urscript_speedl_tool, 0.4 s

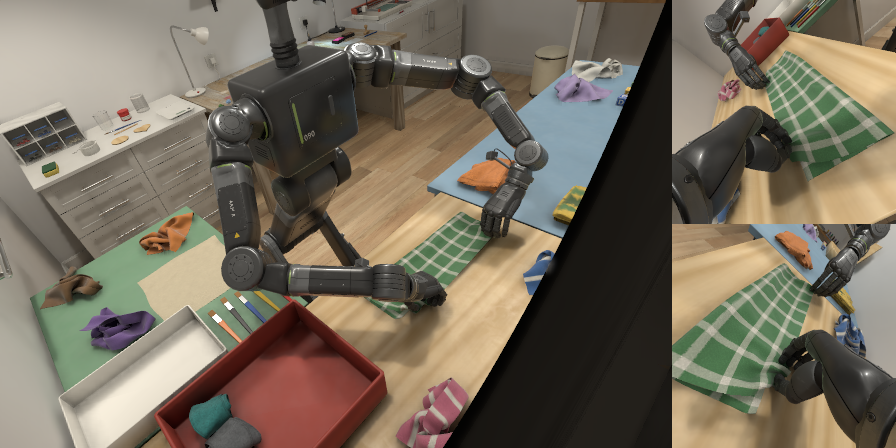R 74 805 608, 2 100 1, 73 -3 68, 20, tips 16 35 121, 20 69 124, 4 72 124, -13 72 122, -27 74 109. L 308 782 819, -8 99 -6, 77 10 62, 0, tips 16 -46 121, 21 -59 126, 4 -55 124, -12 -52 122, -28 -54 109. Base. Camera 1619, -11 64 76, 99 17 0

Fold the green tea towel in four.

speedl(in_tool([-0.001, 0.001, -0.001, -0.06, -0.01, 0.00]), a=5) # right
rq_move(246) # right
set_thumb([0.000, 0.010, -0.003]) # right
set_index([0.000, -0.012, -0.002]) # right
set_middle([0.000, -0.017, -0.002]) # right
set_ring([0.000, -0.017, 0.000]) # right
set_little([0.000, -0.015, 0.000]) # right
speedl(in_tool([0.000, 0.001, 0.000, 0.00, 0.00, 0.00]), a=5) # left
rq_move(254) # left
set_thumb([0.000, 0.000, 0.000]) # left
set_index([0.000, 0.000, 0.000]) # left
set_middle([0.000, 0.000, 0.000]) # left
set_ring([0.000, 0.003, 0.000]) # left
set_little([0.000, 0.000, 0.000]) # left
set_base([0.000, 0.000, 0.000])
